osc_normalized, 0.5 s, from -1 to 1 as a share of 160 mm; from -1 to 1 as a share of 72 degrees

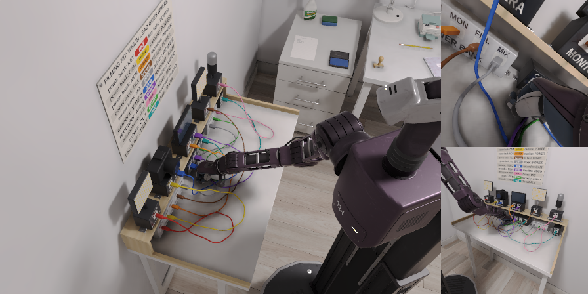R 321 -517 775, 18 -4 -98, 65 -75 15, 0, tips 29 55 85, 17 35 54, 5 34 55, -9 32 52, -18 31 46. Base. Camera 556 296 2048, -22 -58 -78, -93 36 0

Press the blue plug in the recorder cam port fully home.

[-0.186, 0.168, 0.104, 0.000, 0.000, 0.000, 1.00, 0.000, 0.000, 0.000, 0.000, 0.000, 0.000, 0.000, 0.000, 0.000, 0.001, -0.005, -0.024, 0.000, 0.000, 0.000, 0.000, 0.000, -0.001]
